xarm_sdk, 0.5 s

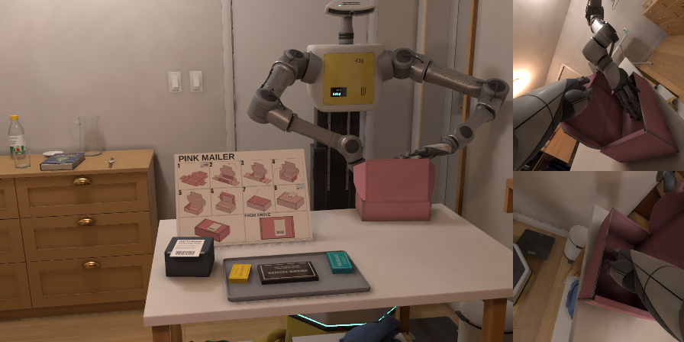R 538 -31 17, -7 -23 -97, 32 92 -24, 39, tips 30 105 101, 29 155 105, 5 166 110, -19 153 109. L 582 156 132, 44 -37 -82, -12 88 -46, 37, tips 30 -104 101, 29 -156 104, 4 -158 117, -19 -156 106. Base. Camera 2360 -526 633, -97 6 -25, 6 100 -2
right.set_servo_cartesian([537.8, -31.4, 17.0, -166.0, 0.5, 160.8])
right.set_gripper_position(324)
right.move_thumb(30.4, 104.5, 101.2)
right.move_index(28.7, 154.6, 104.9)
right.move_middle(4.7, 165.8, 109.7)
right.move_ring(-18.7, 153.4, 109.4)
left.set_servo_cartesian([582.3, 156.3, 132.2, -150.5, 20.2, -161.2])
left.set_gripper_position(299)
left.move_thumb(30.4, -104.3, 100.8)
left.move_index(29.3, -155.8, 103.8)
left.move_middle(4.3, -158.3, 117.2)
left.move_ring(-19.1, -155.7, 105.8)
base.move(0.0, 0.0, 0.0)

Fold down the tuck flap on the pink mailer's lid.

right.set_servo_cartesian([534.1, -37.9, 5.6, -160.7, -0.1, 160.5])
right.set_gripper_position(202)
right.move_thumb(30.4, 104.7, 101.5)
right.move_index(28.8, 154.8, 104.7)
right.move_middle(5.6, 139.8, 131.5)
right.move_ring(-18.7, 156.7, 104.7)
left.set_servo_cartesian([518.5, 151.8, 168.6, -150.4, 3.6, -158.6])
left.set_gripper_position(303)
left.move_thumb(30.5, -104.3, 100.9)
left.move_index(29.3, -155.0, 104.3)
left.move_middle(5.3, -162.1, 113.6)
left.move_ring(-19.3, -156.1, 105.3)
